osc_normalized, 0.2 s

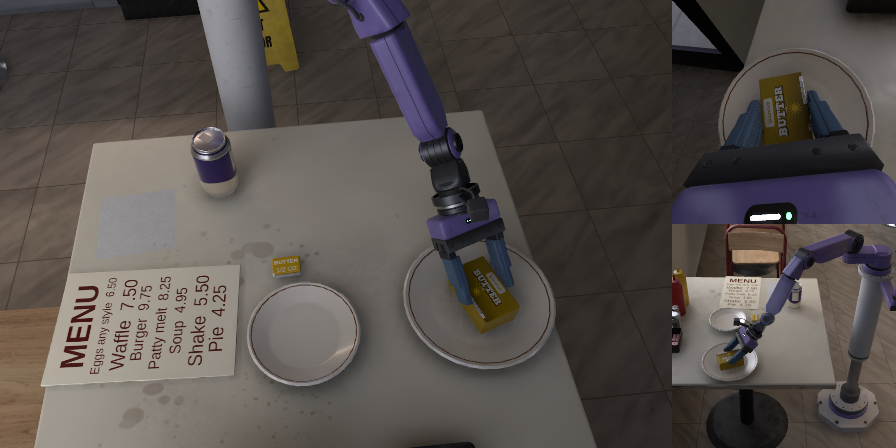R 641 372 51, 70 24 -67, 33 -94 0, 61. Camera 1067 130 831, -59 4 -81, 9 100 -2

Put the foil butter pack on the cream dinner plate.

[0.003, 0.001, -0.005, 0.003, -0.001, 0.001, -0.78]
